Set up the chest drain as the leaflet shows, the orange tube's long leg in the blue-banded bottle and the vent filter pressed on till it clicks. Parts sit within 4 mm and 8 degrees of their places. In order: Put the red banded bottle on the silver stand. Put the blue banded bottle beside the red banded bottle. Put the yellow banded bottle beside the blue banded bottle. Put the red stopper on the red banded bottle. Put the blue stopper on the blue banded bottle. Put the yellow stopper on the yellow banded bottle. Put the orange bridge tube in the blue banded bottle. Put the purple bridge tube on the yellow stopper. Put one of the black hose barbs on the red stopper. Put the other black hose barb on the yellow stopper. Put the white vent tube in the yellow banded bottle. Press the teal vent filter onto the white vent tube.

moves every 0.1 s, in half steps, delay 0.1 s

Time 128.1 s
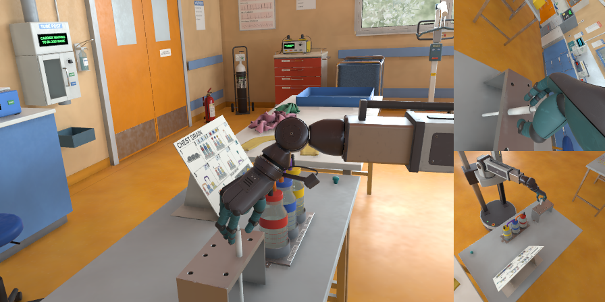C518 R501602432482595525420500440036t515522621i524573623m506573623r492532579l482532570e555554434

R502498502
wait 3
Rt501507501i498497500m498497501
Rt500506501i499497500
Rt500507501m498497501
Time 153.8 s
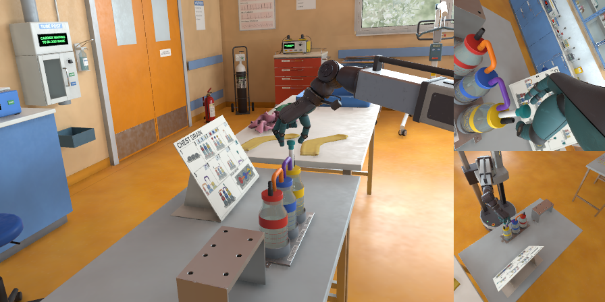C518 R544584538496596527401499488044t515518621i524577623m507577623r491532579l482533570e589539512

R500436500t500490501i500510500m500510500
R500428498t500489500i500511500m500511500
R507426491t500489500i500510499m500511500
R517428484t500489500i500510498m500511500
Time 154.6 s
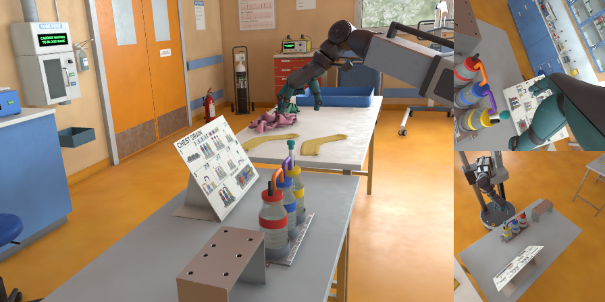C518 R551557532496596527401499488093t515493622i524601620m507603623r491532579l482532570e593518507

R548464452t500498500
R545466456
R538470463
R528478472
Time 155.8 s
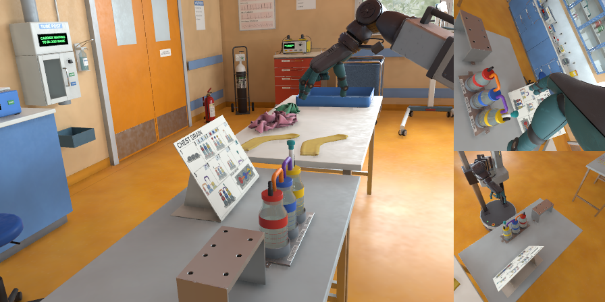C518 R564547519496596527401499488093t515490622i524603619m507605623r491532579l482532570e606509494

hold
hold
hold
hold
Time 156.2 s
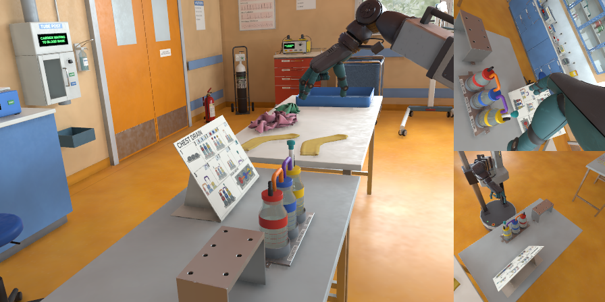C518 R564547519496596527401499488093t515490622i524603619m507605623r491532579l482532570e606509494

done
